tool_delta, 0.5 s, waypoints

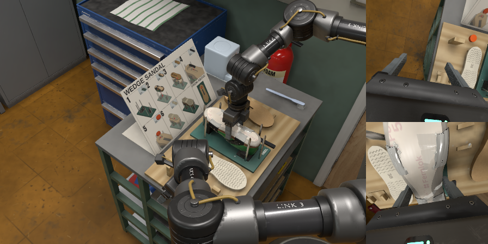R 192 982 844, 3 100 -5, 62 2 78, 75. L -36 930 560, -31 92 24, 62 0 78, 98. Base. Camera 1096, 0 74 67, 100 0 0

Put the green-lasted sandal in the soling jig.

R499499501500500500490 L500499500
